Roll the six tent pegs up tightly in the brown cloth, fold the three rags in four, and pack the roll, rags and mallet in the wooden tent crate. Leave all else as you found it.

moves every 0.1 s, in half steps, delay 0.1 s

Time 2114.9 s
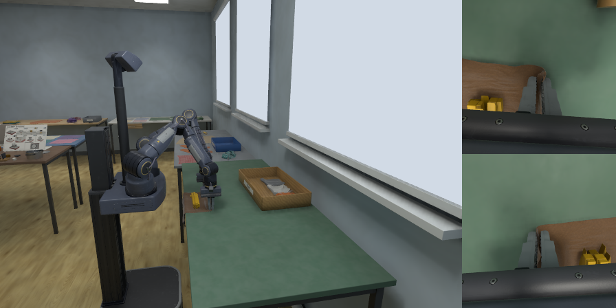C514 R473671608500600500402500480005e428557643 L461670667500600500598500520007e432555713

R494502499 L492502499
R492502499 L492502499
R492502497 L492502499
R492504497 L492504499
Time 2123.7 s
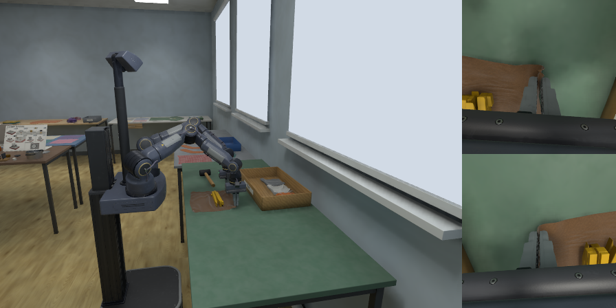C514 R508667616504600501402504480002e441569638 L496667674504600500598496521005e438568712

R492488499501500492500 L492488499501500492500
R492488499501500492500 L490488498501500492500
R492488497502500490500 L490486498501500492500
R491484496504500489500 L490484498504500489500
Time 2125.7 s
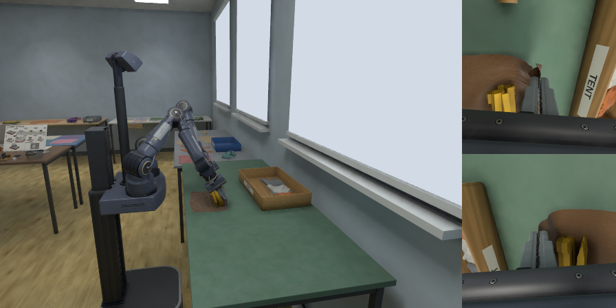C514 R494655613554584512418555483002e422547639 L481653671554583511582445517002e425541703

R489494496503500482500 L482494497503500482500
R492496497502500488500
L496498497e503500492
hold
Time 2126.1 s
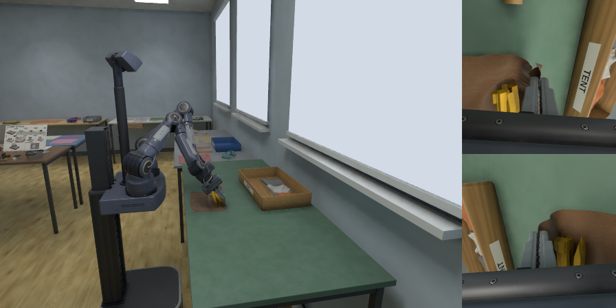C514 R492654612563577513425564484002e418554647 L478653671563577512575436516002e426542704

hold
hold
R494500499501500494500 L490502498503500492500
R488502498504500489500 L484504497504500487500
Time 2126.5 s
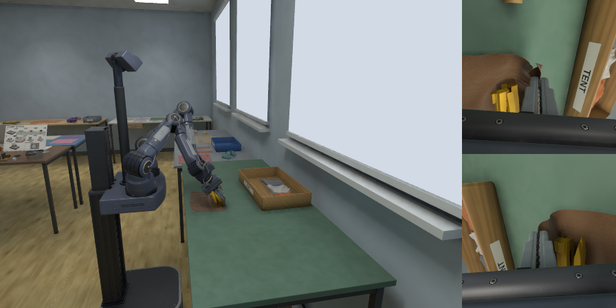C514 R492654612563576513425565484002e418555647 L478653670563577513575436516002e426542703

R486502497505500485500 L482504497503500484500
R487502496503500484500 L482502497503498484500
R487502496503500484500 L482504497503498484500
R487502496503500484500 L483504495503500484500
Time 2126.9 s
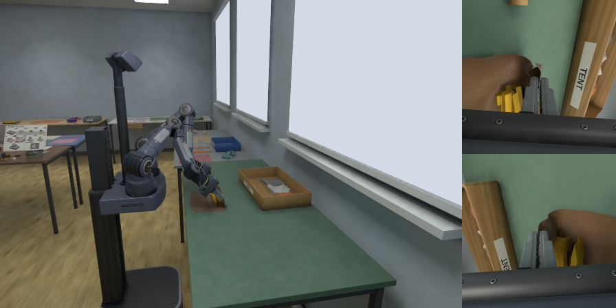C514 R489655612570570515432572486002e416563653 L475654670570570515568428514002e430546701

R486504497503500486500 L485506495504500487500
R488506498502500488500 L487508496504500487500
R489506496504500489500 L487510496502500488500
R489506496504500489500 L487510496502500488500
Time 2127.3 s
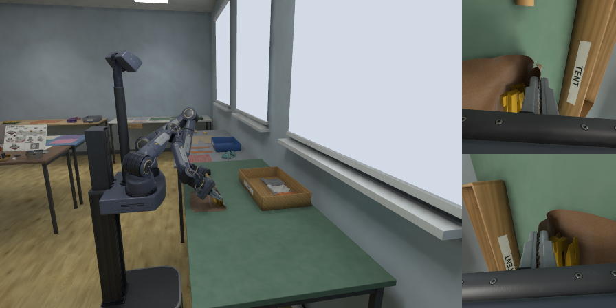C514 R487656611577562516439579488002e414572657 L472655669577561517560421513002e436552698

R489506496502500488500 L487508496502500488500
R489506496502500490500 L486508497502500490500
R492504499501500492500 L490506498501500492500
hold
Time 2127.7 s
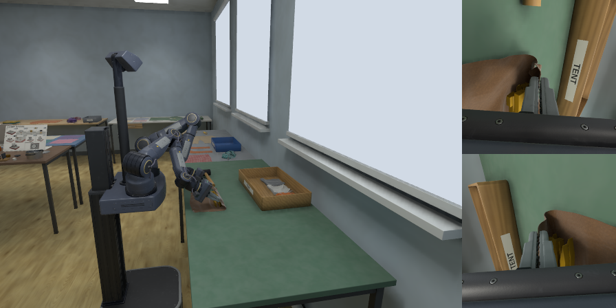C514 R485657611582555517446583489002e413580660 L469658669582555517554416512002e440559695

hold
R498498498
L498498500
hold
R496502499500500498500 L494500499
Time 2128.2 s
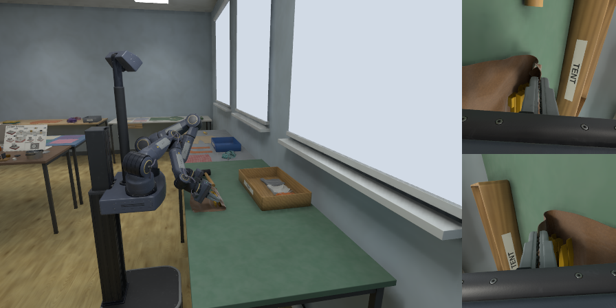C514 R484658611583554517447584489002e412582660 L469658669583553517552415511002e441561694

R492504497501500496500 L492504497503500496500
R492504497501500494500 L492506497
R492506497 L492506497501502494500
R492506497501500496500 L492504499501502494500e511524498
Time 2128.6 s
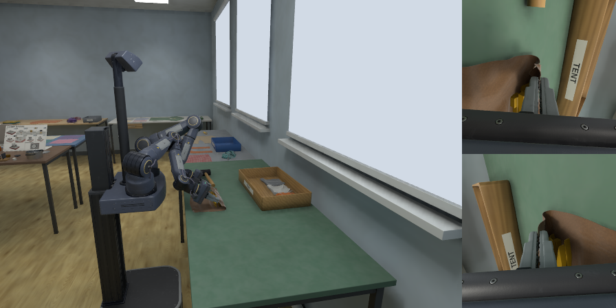C514 R484659610584552517449586490002e412584661 L468659668583552518551415511002e442563693

R492504497501500494500 L490506498501500496500e511528504
R492504499501500494500 L492506497501500496500e508530510
R492506499501500496500 L492508497501500496500e508530510
R494506499501500496500 L494506499501500496500e508526503
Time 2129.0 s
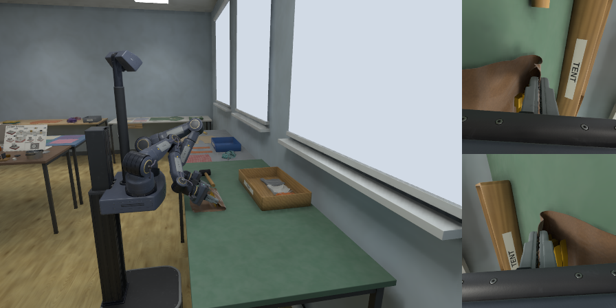C514 R482660610585549518452587490002e411589662 L466660668585549517548413510002e445568693

R494504497501500496500e509506498 L494506499503500496500e507522497
R494504497501500496500e517500495 L494506499503500496500e506524501
R494504497501500496500e518498493 L494506497501500496500e507526505
R496502499e511498496 L496502497e503516507
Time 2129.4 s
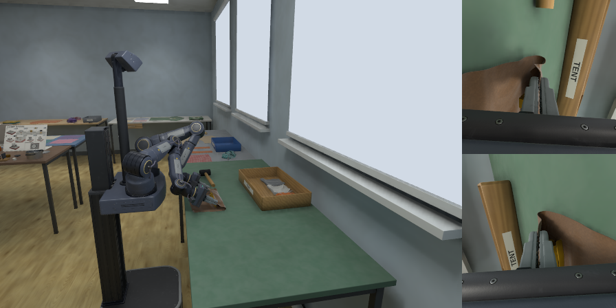C514 R481661610587546518455589491002e412590661 L465662668587547518546412509002e446574694

hold
hold
L498498500
R498500500 L498500500
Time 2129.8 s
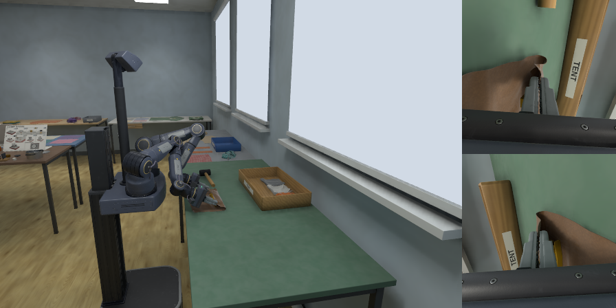C514 R481662610587546518455589491002e414590661 L465663668587546518545411509002e446576695

R496502499 L496502501e501498492
R496502497 L496502501e503496484
R497502495 L496502499e502500488
R497504495 L496504499e501504496
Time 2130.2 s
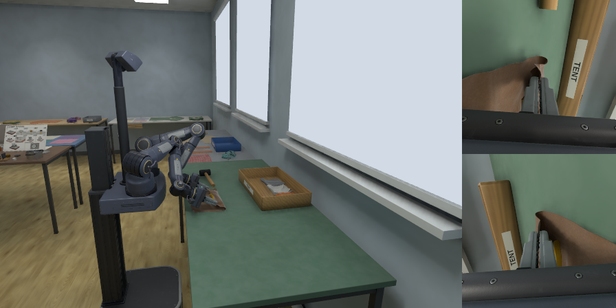C514 R481662610587546518455589491002e414590661 L465663668587546518545411509002e447575693

R495504495 L496504501
R495502495 L495502503
R495502495 L495502503e502502490
R496504497 L496504501e503500482
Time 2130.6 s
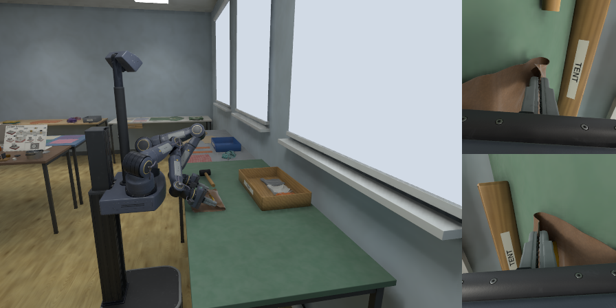C514 R480663609587546518455589491002e414592661 L464664669587546518545411509002e447576693

hold
R498500498
hold
hold
R498498498500500500510 L498498500500500498507
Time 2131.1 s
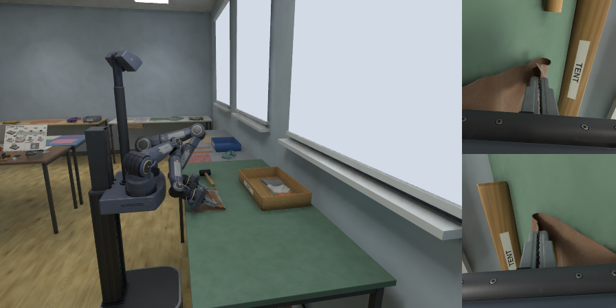C514 R480664609587546518455589491002e414593661 L464665669587546518545411509002e447576690

R498496498500500500507 L498496500
Re516486493
Re533472486
R498500500502500500503e540466481 L498498498500498500507
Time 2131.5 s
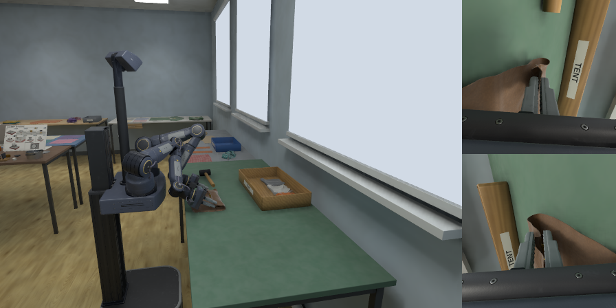C514 R480663609587546518455589491012e416591660 L464664669587545518544411509008e447576690

R498498500e534470482
R498496500500500498500e523478488 L498496500500500500500
R498496500e514488492 L498496500
hold
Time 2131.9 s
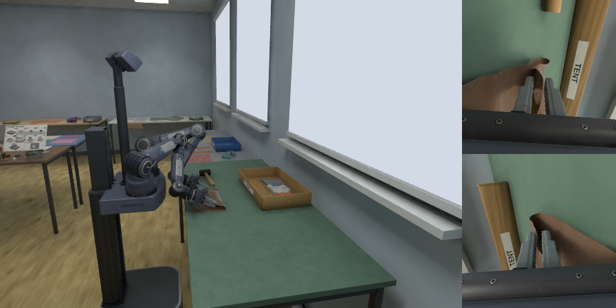C514 R480663609587545518455589491008e422585657 L464664669587545518544411509015e447576690

R492494497 L492494497
R498498500 L498498500
R502502500
hold
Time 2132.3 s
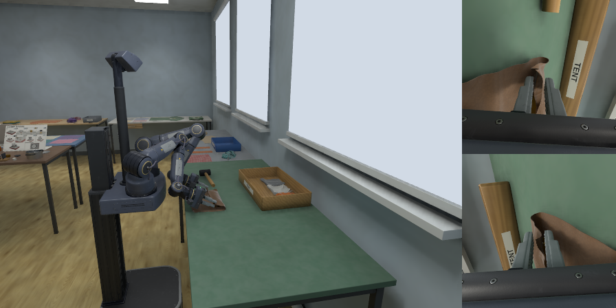C514 R479662609587545518456589491015e423585656 L463664668587545518544411509015e447575690

hold
hold
R496496499500500502504 L496496497500500502504
R486486497498500510500 L491486496498500512500
R476474496496500520507 L481474494496500520507
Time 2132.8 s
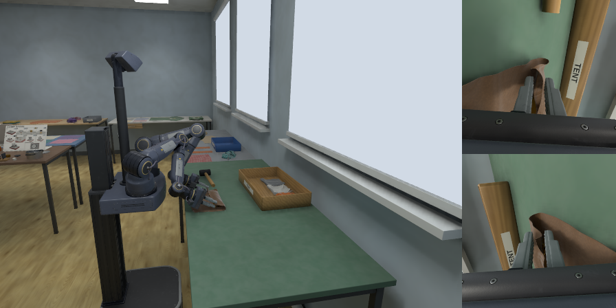C514 R480663609587546518455589491015e423584656 L464664669587546518545411509015e447575691

R471470493495500526500 L475468493495500526500
R469470492493500527509 L475468493493500527504
R469470492493500527500 L475468493493500527500
R469470494495500528504 L474468495495500528504
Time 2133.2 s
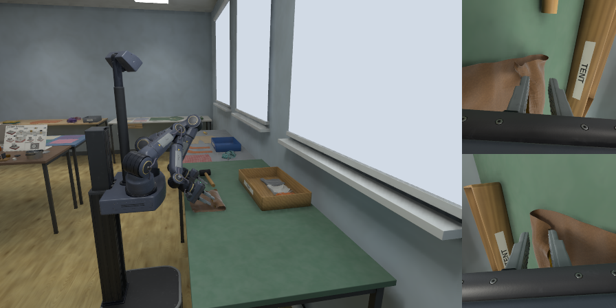C514 R475657608578560516441580488026e420567653 L460658668578560517559420512026e440560697

R469470492495500528500 L475468493495500528500
R471472493493500525500 L477470494494500523500
R481482494495500515500 L485480495495500515500
L492492497
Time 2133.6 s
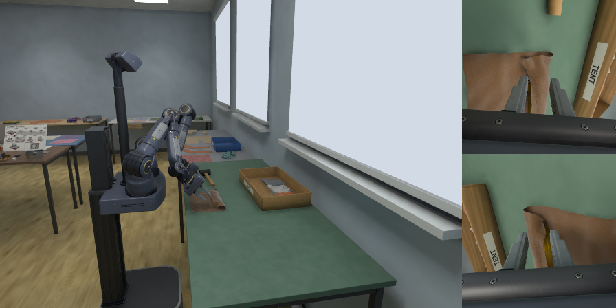C514 R468651606565575514427566485030e413545642 L455651667565575514573433515030e429545703

R500500500
hold
R500498502502500502507 L500498498500500500507
R506500509502498513500 L512500492496502509500
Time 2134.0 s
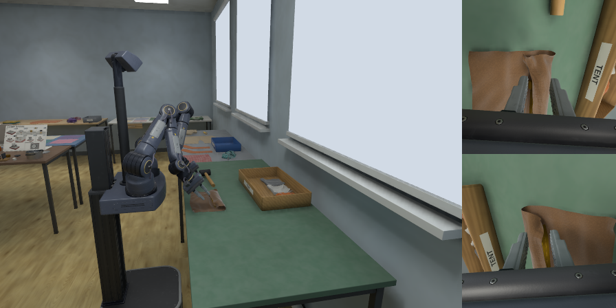C514 R468650606563576513425565484030e412542641 L454651666563577513575436516030e427543703

R515502519502496523514 L523500484492504521514
R520500524501496527500 L530498481489504524500
R520498522501496527510 L530498479487504524510
R518498522501496527500 L530498481488504522500
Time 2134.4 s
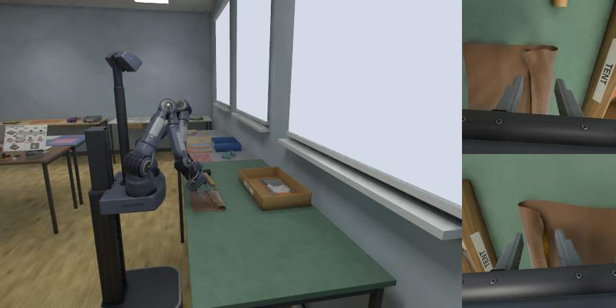C514 R470651610552584515417554483044e415532628 L458651664553584508582446517044e422539706

R514500521501496527506e559462346 L528496483488504522506
R511504516500498522500e568484338 L521498486490502519500
R512504510499498514500e567506344 L515500486494502513500
R513498508501498508500e551518365 L510504490496502509500
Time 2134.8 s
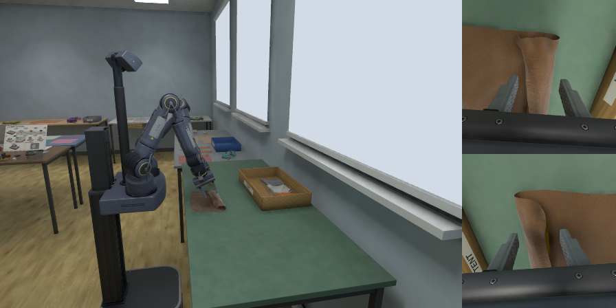C514 R474651614535592516409537482057e427524597 L464650660539592500590461519057e420538708

R513494508501498508500e539524397 L510504492494500509500
R506498511502498511504e531524430 L509502494494500509504
R507508518501496516500 L514506490494500513500
R512516523502496523505 L521514484490500519505
